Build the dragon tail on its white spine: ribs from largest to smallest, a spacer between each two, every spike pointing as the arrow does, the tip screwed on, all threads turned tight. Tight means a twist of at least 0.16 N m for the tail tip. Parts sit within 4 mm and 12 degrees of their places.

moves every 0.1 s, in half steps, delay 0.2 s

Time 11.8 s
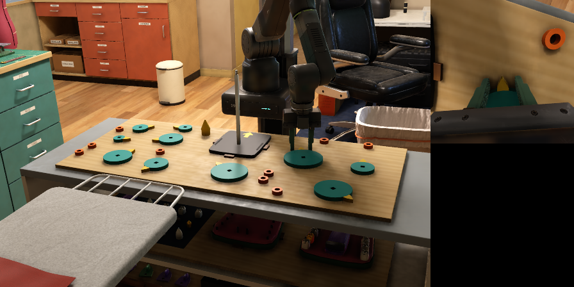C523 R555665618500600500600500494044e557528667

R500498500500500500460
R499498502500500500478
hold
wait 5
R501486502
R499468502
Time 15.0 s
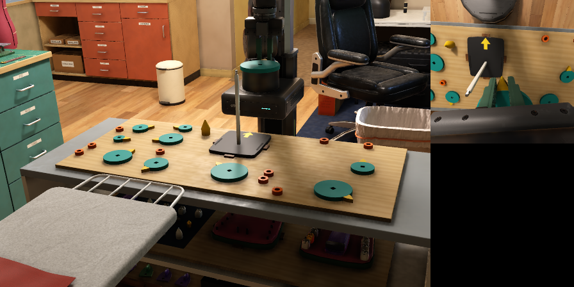C523 R529598634499600499596501472019e537498718

R501500502
R501498502
hold
R499496502
R493490511500502500500
R481482520500506500500
R459480537502512499500
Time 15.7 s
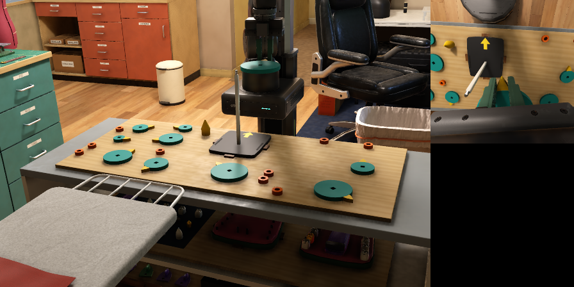C523 R529598635499600499596501472019e537498718

R440484551502516499500
R438498552502516499500
R450512542500512500500
R471520523500506500500
R490522509
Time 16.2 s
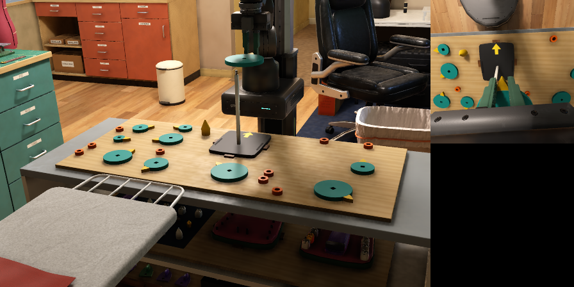C523 R517595645500600501592500461019e534496727

R499514502
hold
hold
R501500502
R501502502498500501500
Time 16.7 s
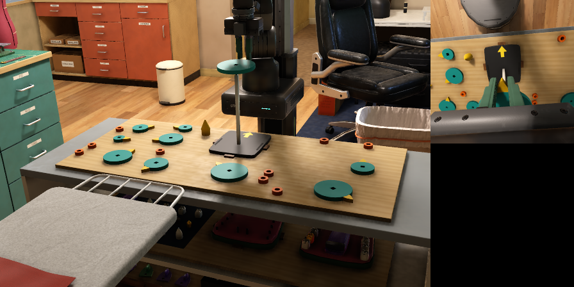C523 R514599647500600501592500460018e534497726

R501502502496500501500
R501502502496500501500
R501504504496500501500
R499508504496500501500
R499514502
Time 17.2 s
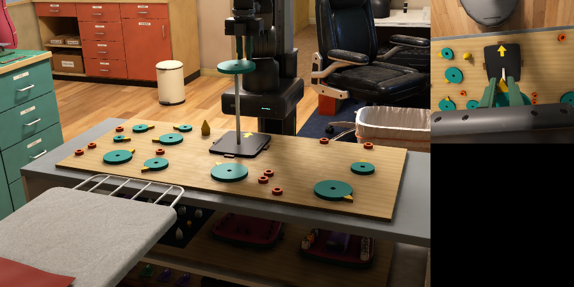C523 R515600648499600499592500460018e534496727

R499520502
R501524502
R500524500
R500526500
R501530502
